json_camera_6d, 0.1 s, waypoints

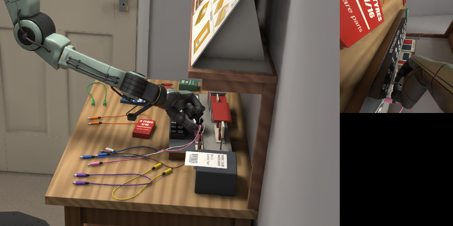R 96 47 1776, 71 71 -3, 41 -38 83, 0, tips 20 42 129, 25 65 132, 8 54 76, -13 52 67. Camera 866, 5 -90 -44
{"arm": {"position": [0.096, 0.047, 1.776], "rotation": [-0.576, 0.596, 0.559, 0.413, -0.378, 0.829], "gripper": 0.000, "thumb": [0.020, 0.042, 0.129], "index": [0.025, 0.065, 0.132], "middle": [0.008, 0.054, 0.076], "ring": [-0.013, 0.052, 0.067]}}

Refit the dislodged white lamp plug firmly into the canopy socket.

{"arm": {"position": [0.095, 0.052, 1.779], "rotation": [-0.579, 0.592, 0.561, 0.422, -0.371, 0.827], "gripper": 0.000, "thumb": [0.026, 0.064, 0.117], "index": [0.030, 0.043, 0.116], "middle": [0.008, 0.054, 0.077], "ring": [-0.013, 0.051, 0.068]}}
